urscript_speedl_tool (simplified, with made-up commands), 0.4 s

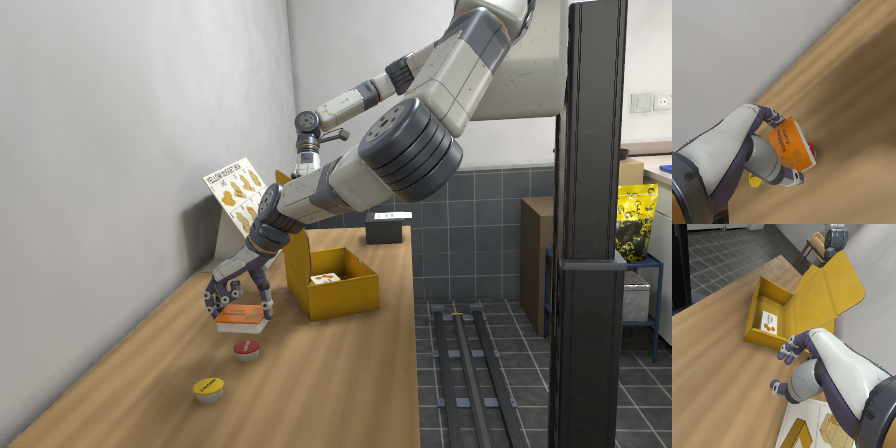R -77 299 1454, 0 100 0, -6 0 -100, 34, tips 15 23 124, 24 72 125, 6 71 125, -10 40 66, -21 39 59. L -197 386 940, 0 100 0, 97 0 -24, 82, tips 15 0 125, 23 -96 126, 6 -97 126, -10 -43 56, -22 -41 51. Base. Camera 1275, -2 24 97, 100 7 0

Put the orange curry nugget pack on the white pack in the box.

right: speedl(in_tool([0.000, 0.000, 0.000, 0.00, 0.00, 0.00]), a=5)
right: rq_move(164)
right: set_thumb([0.000, 0.000, 0.000])
right: set_index([0.000, 0.000, 0.000])
right: set_middle([0.000, 0.000, 0.000])
right: set_ring([0.000, 0.000, 0.000])
right: set_little([0.000, 0.000, 0.000])
left: speedl(in_tool([0.051, 0.216, -0.050, 0.00, 0.00, 0.45]), a=5)
left: rq_move(77)
left: set_thumb([-0.001, 0.035, 0.007])
left: set_index([0.003, -0.014, 0.000])
left: set_middle([-0.001, -0.018, 0.002])
left: set_ring([0.000, 0.000, 0.000])
left: set_little([0.000, 0.000, 0.000])
set_base([0.000, 0.000, 0.000])
